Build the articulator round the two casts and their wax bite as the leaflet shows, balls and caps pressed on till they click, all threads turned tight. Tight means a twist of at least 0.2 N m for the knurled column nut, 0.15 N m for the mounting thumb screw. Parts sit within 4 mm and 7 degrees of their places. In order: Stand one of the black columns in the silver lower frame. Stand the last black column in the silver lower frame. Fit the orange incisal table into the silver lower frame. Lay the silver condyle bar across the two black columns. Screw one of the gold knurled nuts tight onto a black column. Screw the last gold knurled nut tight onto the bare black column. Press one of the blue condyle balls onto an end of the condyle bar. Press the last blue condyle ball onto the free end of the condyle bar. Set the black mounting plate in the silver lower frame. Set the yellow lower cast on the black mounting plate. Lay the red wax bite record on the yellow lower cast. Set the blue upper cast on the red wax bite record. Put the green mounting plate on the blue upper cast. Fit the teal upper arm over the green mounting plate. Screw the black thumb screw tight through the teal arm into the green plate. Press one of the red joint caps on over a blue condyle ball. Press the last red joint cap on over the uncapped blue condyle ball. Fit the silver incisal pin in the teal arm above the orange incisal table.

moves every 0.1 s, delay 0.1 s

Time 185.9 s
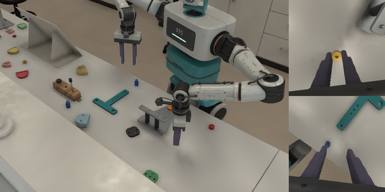C539 R475702570500600500402500518049e452627641 L529729460499600500503500600023e601645444

L487467517501457500500e485485501
L488471517500456500500e485486501
L488474517500456500500e483485502
L487478518501456500500e482484503
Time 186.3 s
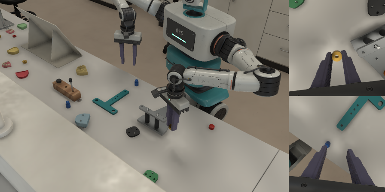C539 R475702570500600500402500518049e452627641 L524714468500600499441500581023e595639444

L487482517501455500500e482484504
L487487517500455500500
L487492517500456500500
L488495517500456500500
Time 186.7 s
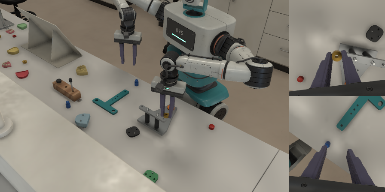C539 R475702570500600500402500518049e452627641 L518706475500600500403500525023e587632446

L488498517500456500500
L487499517500456501500e482488507
L488502516500458501500e483488507
L492510512501469500500
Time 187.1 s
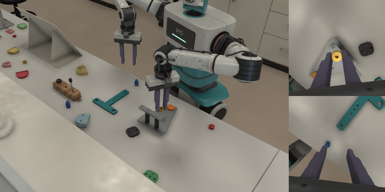C539 R475702570500600500402500518049e452627641 L513705482501600500405501467023e578627448

L496518507501482500500
L498516502500492500500
L499508501
L500503501
